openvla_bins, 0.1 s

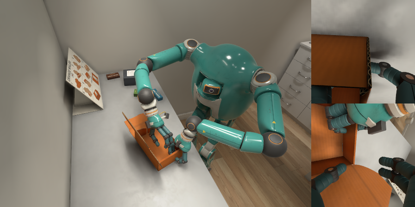R 33 190 808, 32 94 10, 57 -11 -81, 58, tips 0 -40 139, 12 36 136, -12 36 136. L 95 279 905, -31 81 50, 55 58 -60, 5, tips 0 13 128, 12 -9 128, -12 -9 129. Base. Camera 831, 2 -74 -68

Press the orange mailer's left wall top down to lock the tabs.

138 141 122 119 126 125 115 128 123 127 128 132 128 128 131 128 128 128 128 128 128 128 0 128 128 128 128 127 128 128 128 128 128 128 128
